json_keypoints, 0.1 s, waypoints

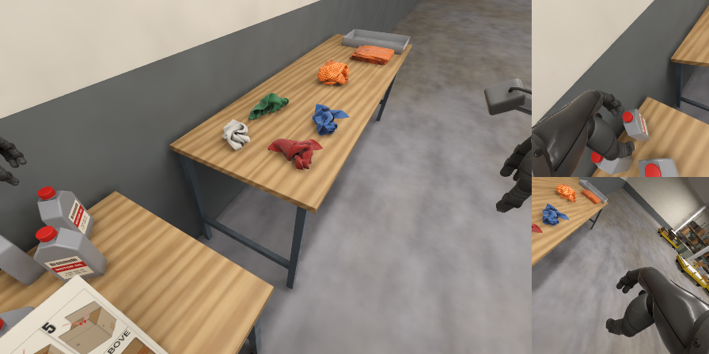R 328 -365 1220, 11 -9 -99, 75 -64 14, 58, tips 15 10 125, 24 83 125, 6 83 125, -10 40 66, -22 39 60. L 489 572 1110, 7 -13 -99, -86 -51 1, 58, tips 15 -11 124, 23 -83 126, 6 -84 126, -10 -41 66, -22 -39 60. Base. Head 0 43. Camera 73 1 1484, 73 0 -69, 0 -100 0
{"right": {"points": [314.2, -354.7, 1339.2, 298.4, -340.2, 1214.8, 357.3, -390.2, 1226.0], "thumb": [15.0, 10.1, 124.6], "index": [23.7, 83.2, 125.4], "middle": [6.3, 83.0, 125.3], "ring": [-10.0, 40.0, 65.9], "little": [-21.6, 39.0, 60.0]}, "left": {"points": [481.2, 587.5, 1228.5, 456.0, 552.5, 1110.0, 522.8, 592.5, 1109.5], "thumb": [14.6, -10.5, 124.3], "index": [23.4, -83.3, 125.6], "middle": [6.4, -83.5, 125.5], "ring": [-10.0, -40.5, 65.9], "little": [-21.6, -39.4, 59.8]}, "base": [0.0, 0.0, 0.000], "head": [-0.001, 0.759]}

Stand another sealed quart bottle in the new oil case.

{"right": {"points": [313.8, -356.0, 1339.4, 297.8, -340.3, 1215.3, 356.9, -389.9, 1225.8], "thumb": [15.0, 9.9, 124.5], "index": [23.6, 83.5, 125.4], "middle": [6.6, 83.8, 125.3], "ring": [-10.2, 40.1, 66.6], "little": [-21.1, 39.0, 59.6]}, "left": {"points": [516.7, 619.0, 1182.3, 491.8, 584.2, 1063.6, 558.7, 624.9, 1063.4], "thumb": [14.8, -10.2, 124.3], "index": [23.4, -83.5, 125.6], "middle": [6.3, -83.7, 125.5], "little": [-21.4, -39.4, 60.0]}, "base": [0.4, -0.3, 0.000], "head": [-0.004, 0.759]}
